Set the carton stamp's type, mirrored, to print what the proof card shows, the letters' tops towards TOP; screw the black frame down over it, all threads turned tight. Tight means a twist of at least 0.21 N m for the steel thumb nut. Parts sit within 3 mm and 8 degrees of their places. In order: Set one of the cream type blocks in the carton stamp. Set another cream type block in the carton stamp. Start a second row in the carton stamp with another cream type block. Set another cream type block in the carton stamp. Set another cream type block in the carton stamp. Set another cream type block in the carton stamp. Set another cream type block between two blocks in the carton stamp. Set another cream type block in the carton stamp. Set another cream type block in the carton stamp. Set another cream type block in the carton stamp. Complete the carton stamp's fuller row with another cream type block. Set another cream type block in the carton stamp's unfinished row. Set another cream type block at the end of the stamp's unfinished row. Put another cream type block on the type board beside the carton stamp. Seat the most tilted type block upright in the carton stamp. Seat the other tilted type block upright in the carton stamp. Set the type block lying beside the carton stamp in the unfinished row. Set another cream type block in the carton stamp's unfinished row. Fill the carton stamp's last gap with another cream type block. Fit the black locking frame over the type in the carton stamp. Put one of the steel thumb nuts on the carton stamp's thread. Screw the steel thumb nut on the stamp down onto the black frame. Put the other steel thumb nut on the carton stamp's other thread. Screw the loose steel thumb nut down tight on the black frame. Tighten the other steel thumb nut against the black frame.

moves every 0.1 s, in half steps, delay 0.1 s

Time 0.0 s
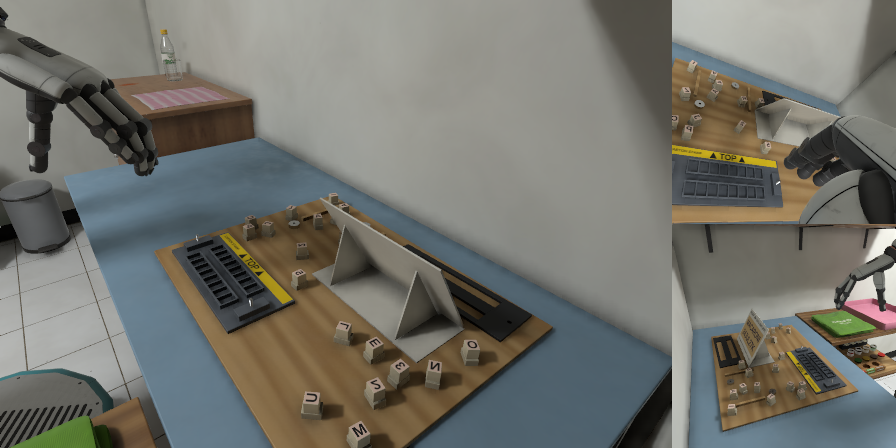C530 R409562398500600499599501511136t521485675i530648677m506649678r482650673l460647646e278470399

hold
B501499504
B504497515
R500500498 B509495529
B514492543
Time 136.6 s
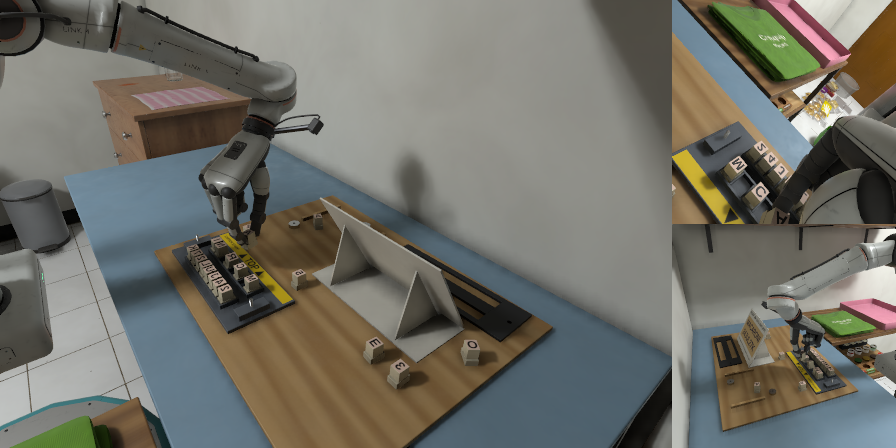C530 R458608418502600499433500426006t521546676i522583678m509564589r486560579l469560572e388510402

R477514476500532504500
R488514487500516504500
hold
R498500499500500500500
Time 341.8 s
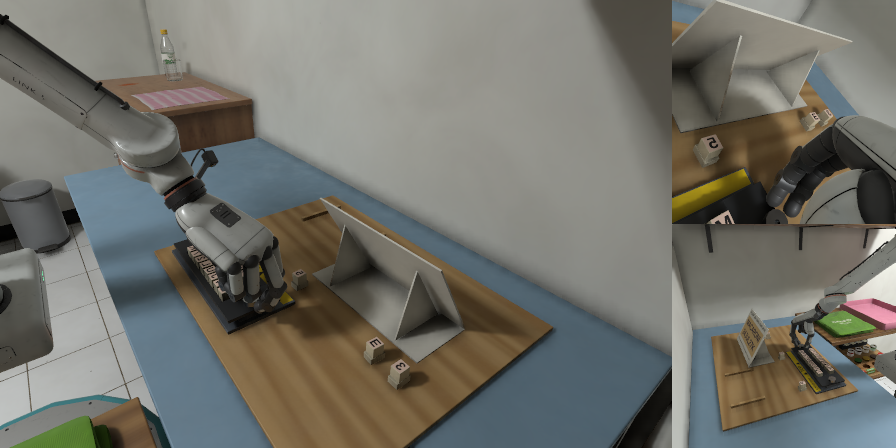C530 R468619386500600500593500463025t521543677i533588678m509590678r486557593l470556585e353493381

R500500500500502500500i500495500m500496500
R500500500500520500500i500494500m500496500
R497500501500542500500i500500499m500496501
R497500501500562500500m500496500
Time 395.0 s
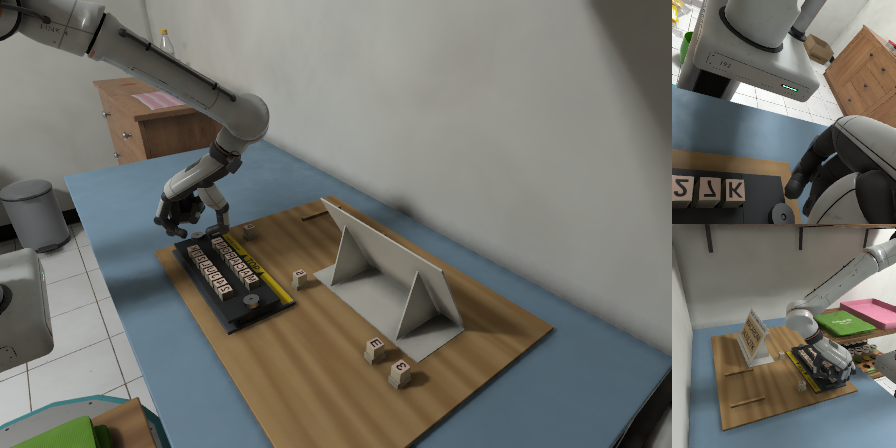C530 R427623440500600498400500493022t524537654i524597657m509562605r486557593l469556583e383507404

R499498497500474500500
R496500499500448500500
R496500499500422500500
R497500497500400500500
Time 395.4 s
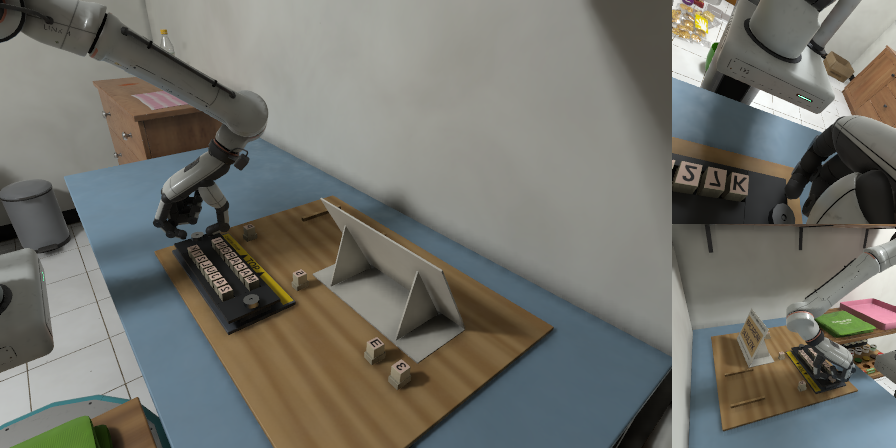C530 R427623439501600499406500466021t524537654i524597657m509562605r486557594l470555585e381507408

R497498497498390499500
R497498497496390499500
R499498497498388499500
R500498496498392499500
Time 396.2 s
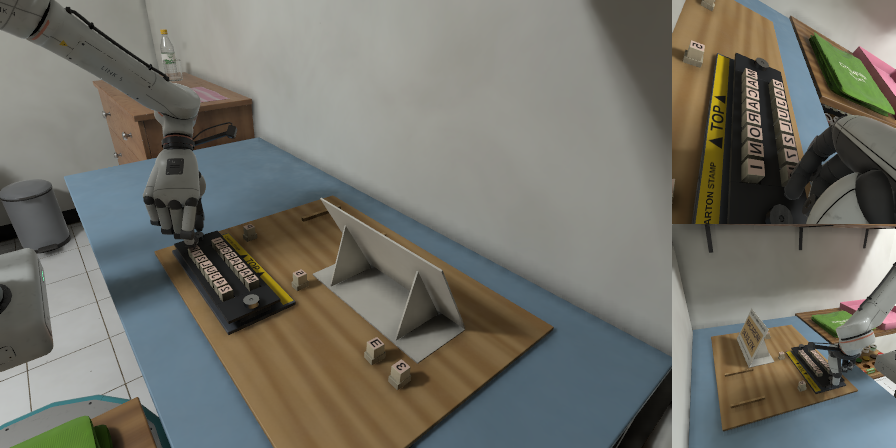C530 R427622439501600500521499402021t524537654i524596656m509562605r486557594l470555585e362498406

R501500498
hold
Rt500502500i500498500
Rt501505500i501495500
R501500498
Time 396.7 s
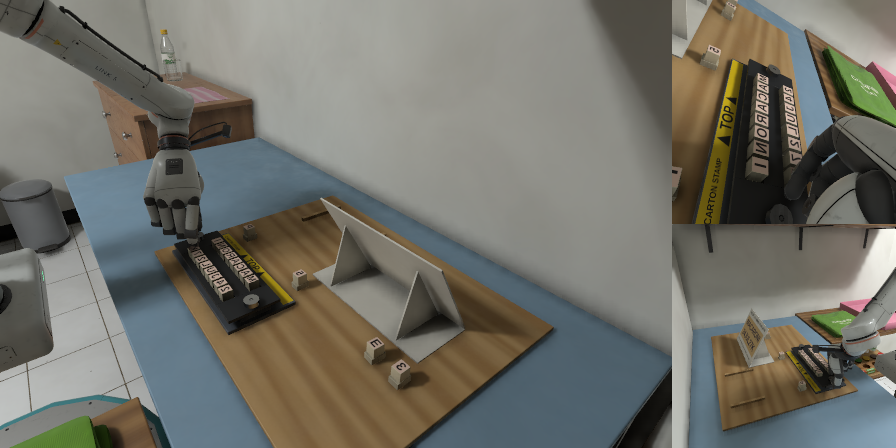C530 R427622439501600499522499402020t524538654i524595656m509562605r486557594l470555585e361498406

Ri500495500
Rt500502500i500496500
Ri500495500
Rt500502500i501495500
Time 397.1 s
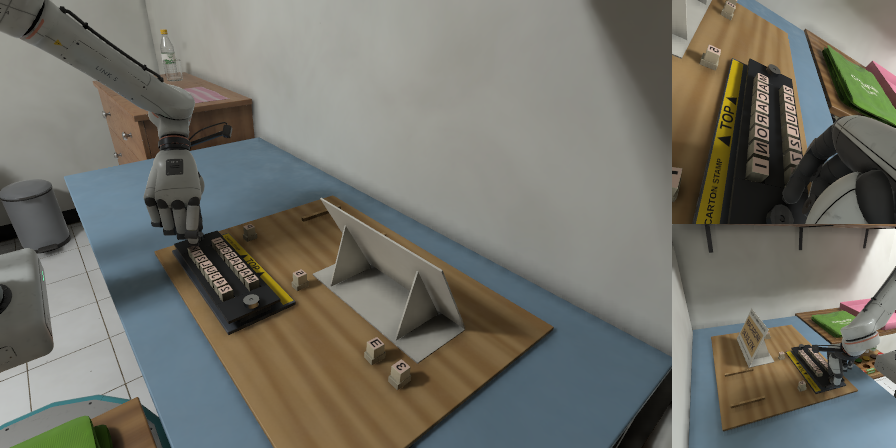C530 R428622439501600499522499402012t525542654i525590656m509562605r486557594l470555585e362498406

Rt500503500i501495500
Rt500504500i501495500
Rt500499500i500495500
Rt500499500i499500500
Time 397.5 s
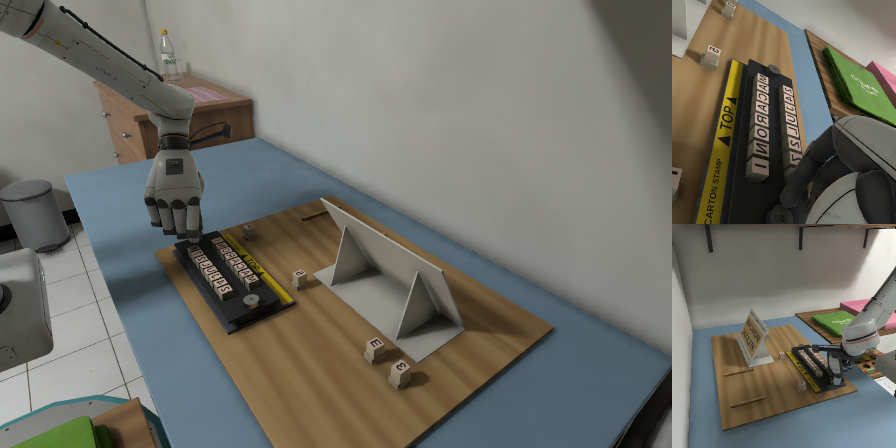C530 R428622439501600499522499402008t524544655i526585657m509562605r486557594l470555585e362498406

Rt501506498i501494497m500500498r500500498l500500498
Rt501510496i502491495m500500496r500500496l500500496
Rt500508497i501493496m500500495r500500496
Rt500509497i501491496m500500495r500500496l501501496
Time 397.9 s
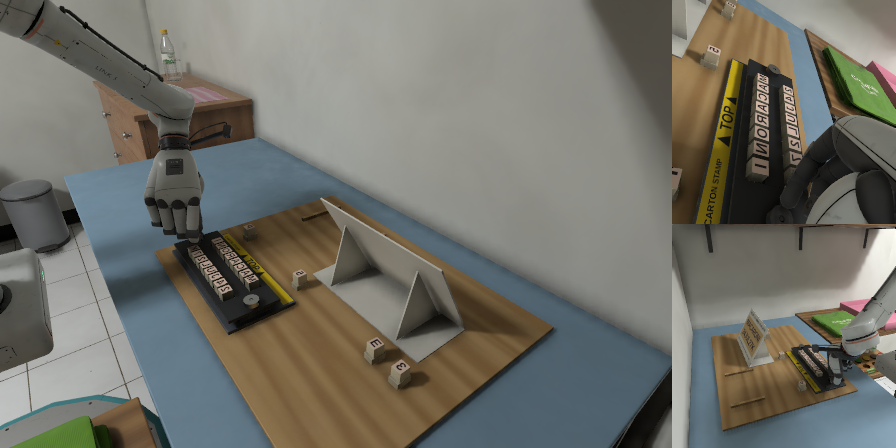C530 R428622439501600499522499402008t525544655i526585657m509562602r486557591l470555582e362498406

R500500500500504500500t500510497m500500496r500500496l501501497
R498500499500514500500t501510496m500500496r500501496l501501497
R498500499500522500500t501511496i502489495m500501497r500501497l500501498
R498500499500526500500
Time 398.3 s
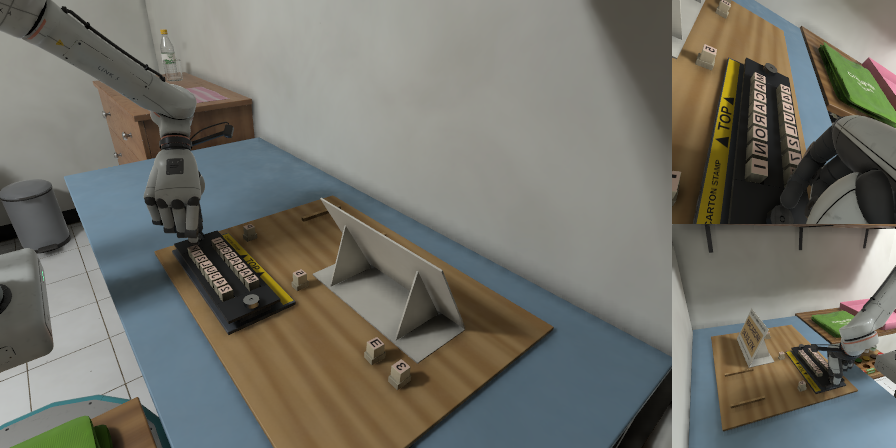C530 R428622439501600499515499401008t523544655i525585657m509562597r486558586l470557578e363499407

R498500499500530500500t503512495i502488494m500501498r500501498l500501498
R498502499500532500500
R498502499500530500500t504513495i502487494m500500498r499501497
R500502500500532500500t505514494i502486493l500500499
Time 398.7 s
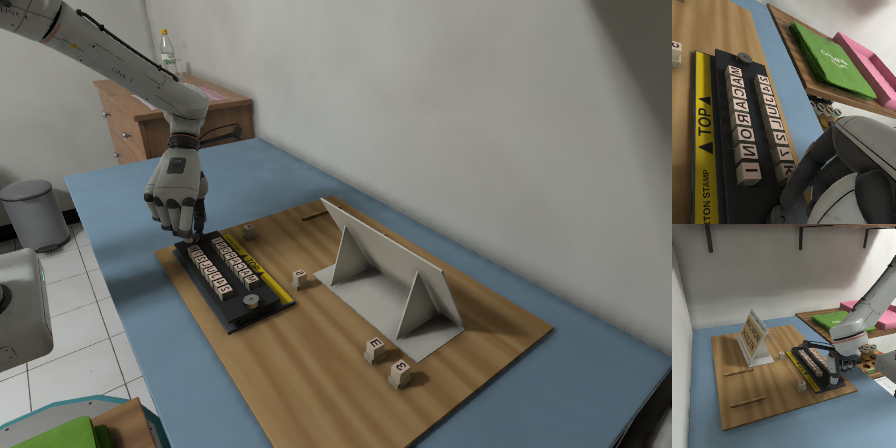C530 R427622439501600499493499400009t521544655i525585657m509563594r486559584l470558576e367501410

R500502500502532501500
R500502500502532501500t508515494i503485493m500500498r500501498l501500499
R500502500500530500500t509516493i503485493l501501499
R502502501500526500500
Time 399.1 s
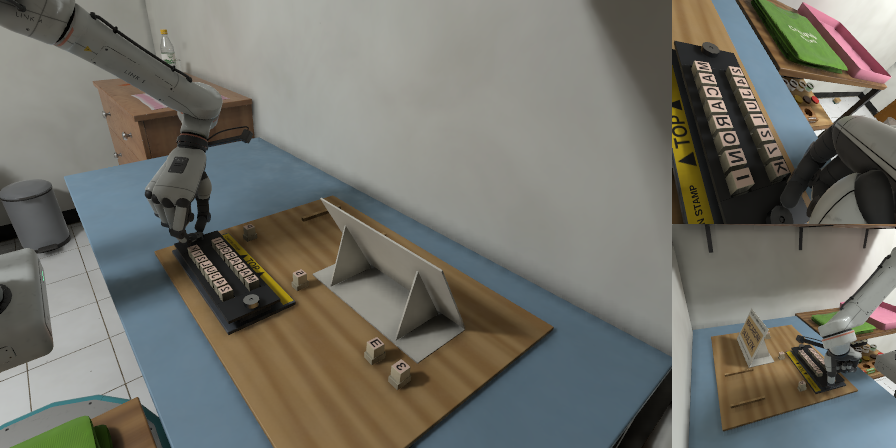C530 R427622439501600499471499404009t519544655i525584656m509563592r486559582l469558575e371503411

R502502501500518500500t509518492i502485493m500501499r500501499l500501499
hold
Rt510519492i503484492m500501498r500501498l500500499
R503502499502502501500
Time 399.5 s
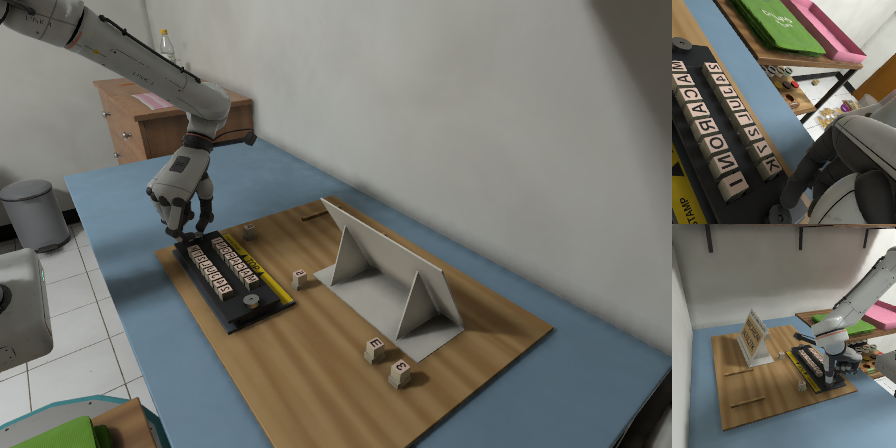C530 R427622439501600498461499408008t519544655i525584656m509564591r486560581l469559574e372504411

hold
hold
R505502498500510500500
R505502498500520500500
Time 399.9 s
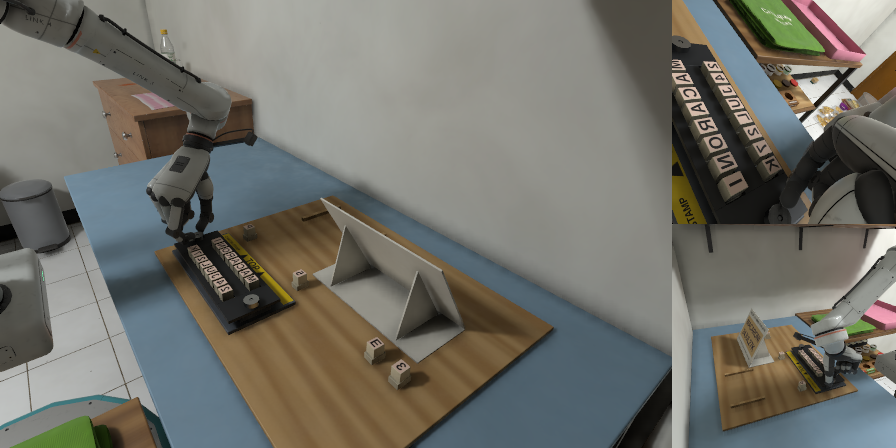C530 R427622439501600499460499408008t519544655i526584656m509564590r486561580l469559573e373504411

R504502500500526500500
R504502500500532500500
R504502500500534500500t511519491i502484492m500500499l500501499
R503502499500534500500
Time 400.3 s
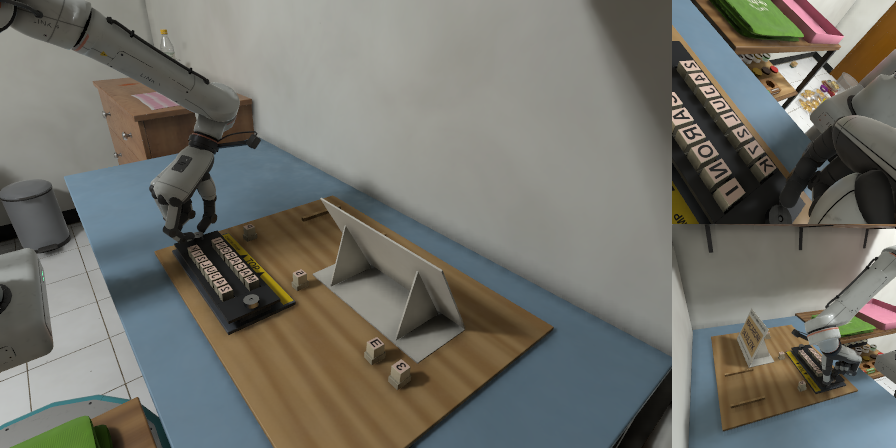C530 R427622439501600498442499418009t520545655i526585657m509564590r486561580l469559573e376506411

R502502501501530498500
R502504501501524498500
R502502501500516500500
hold
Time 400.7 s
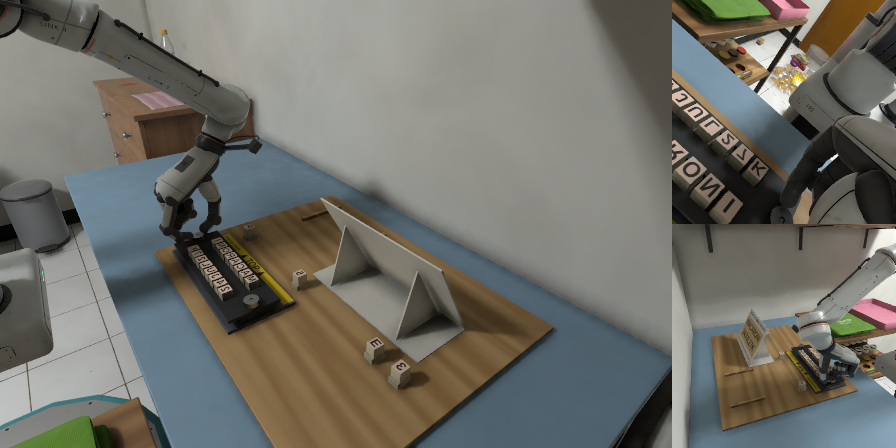C530 R427622439501600498428500430009t520544655i526585657m509564589r486561580l468560572e378507411

hold
Rt509515494i502488495
Rt503505498i501496498
Rt500499500i500501500
hold
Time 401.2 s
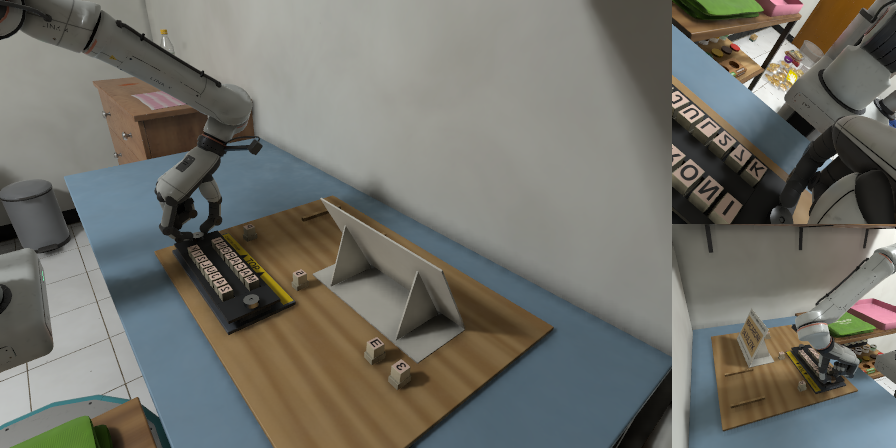C530 R427622439501600498427499431009t521545655i526585657m509564589r486561580l468560572e378507411

Rt499497500i499502500
Rt499496500i499503500
Rt500494500i499507500m500499503r500499502l500499502
Rt502492501i499511500m500499508r500498506l501497506
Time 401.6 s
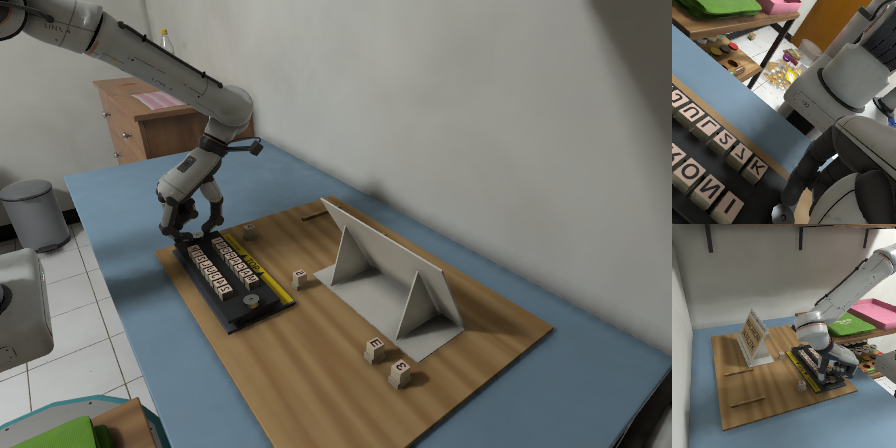C530 R427623439501600498427499432015t520540655i525589657m509564589r486560580l468560572e379507411

Rt503495500i499508500m500499508r500498505l501498504
Rm500500509r500498509l501498507
Rm500500508r500499507l500500504
Rm500499507r500499506l500501504
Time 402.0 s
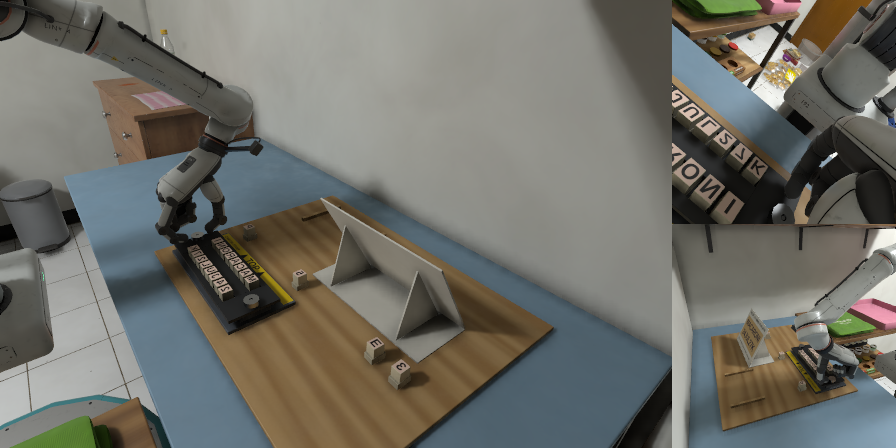C530 R427623439501600498427499432023t523535655i524597657m509563601r486557590l469557580e379507411

Rr500500503l501500502
R499492497m500499502r500500502l501500502
R499486497r500500502
R498478499l500499502
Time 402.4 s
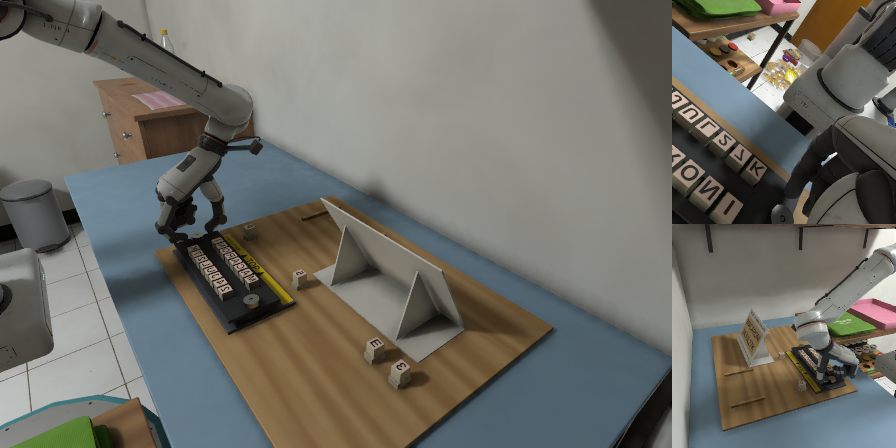C530 R427621439501600498427499432023t523535655i524597657m509561605r486557593l469557583e378506410

R500472500
R499466497
R499468497l501499501
R498480499
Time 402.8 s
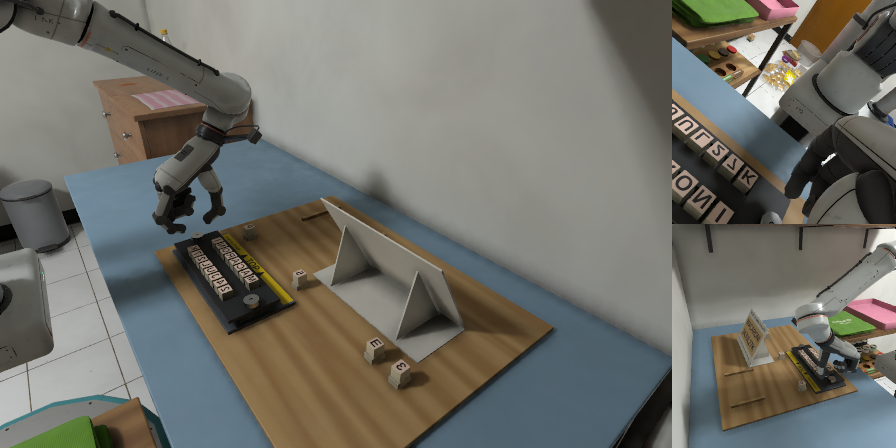C530 R427615439501600498427500432023t523535655i524597657m509561605r486557594l469556584e376505409

R500492500
hold
hold
R499480497500498500500t500498500i499502500
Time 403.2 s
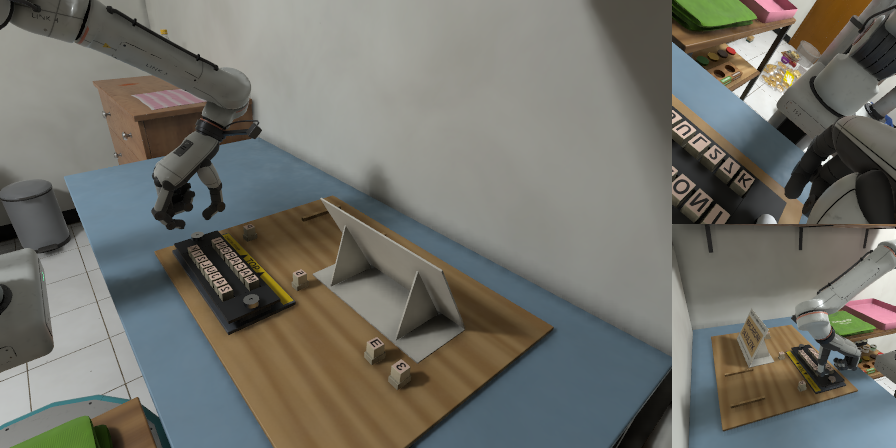C530 R427614439501600498427499432023t523535655i524597657m509561605r486557594l470555585e376505409

R496462499500494500500t499493507i498508507
R488452497502480501500t496490515i498513517
R482452497500466500500t498487519i498513519
R477460498498458499500t501492514
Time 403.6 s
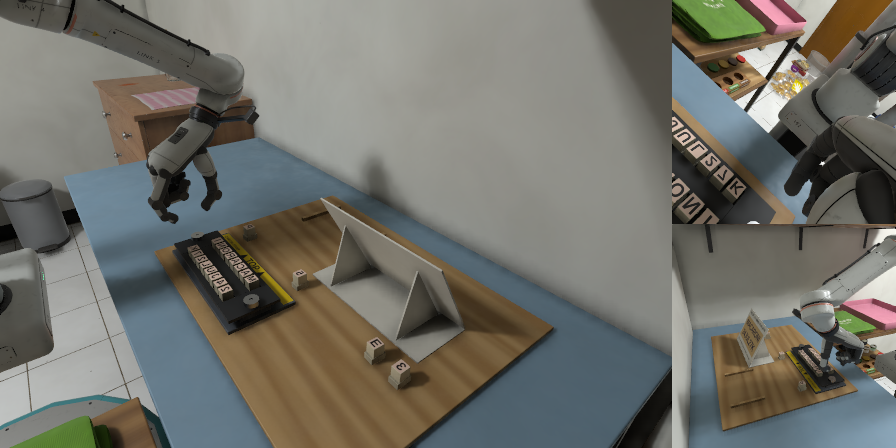C530 R425604439501600499437500422041t520525670i521611673m509561605r486557594l470555585e370501406

R477470499498456499500t501496507
R482480497500464500500t500496502
R488486497500476500500t501498500
R494494498497488501500t501500500
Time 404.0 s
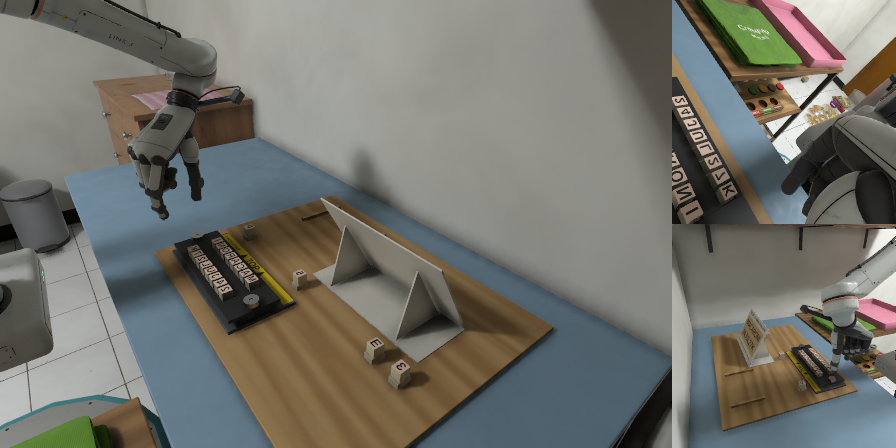C530 R422600439502600500461500408048t521519677i521613678m509561605r486557594l470555585e363498403

Rt500501500
hold
hold
hold
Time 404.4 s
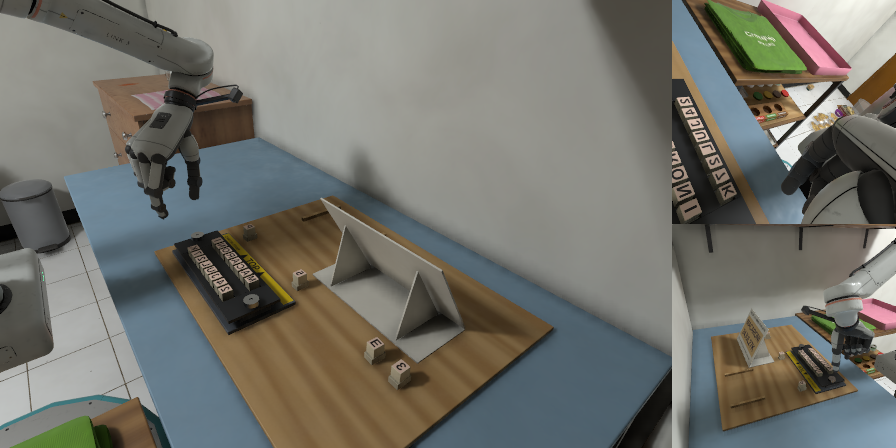C530 R421600439501600498462499408047t521520677i521613678m509561605r486557594l470555585e363498404

hold
hold
hold
hold
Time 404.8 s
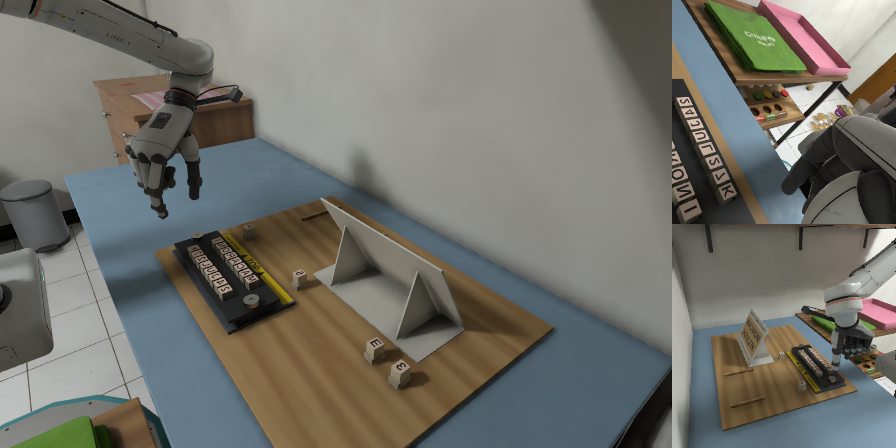C530 R421600439501600498462499408047t521520677i521613678m509561605r486557594l470555585e363498404

hold
hold
hold
hold
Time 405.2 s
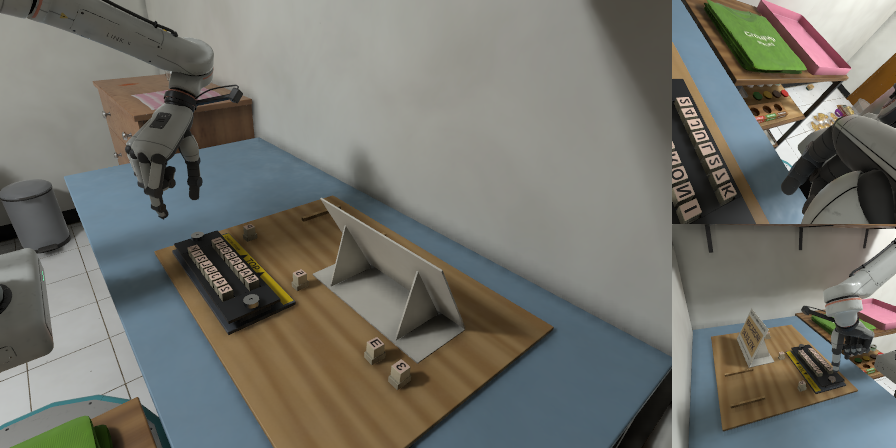C530 R421600439501600498462499408047t521520677i521613678m509561605r486557594l470555585e363498404

done
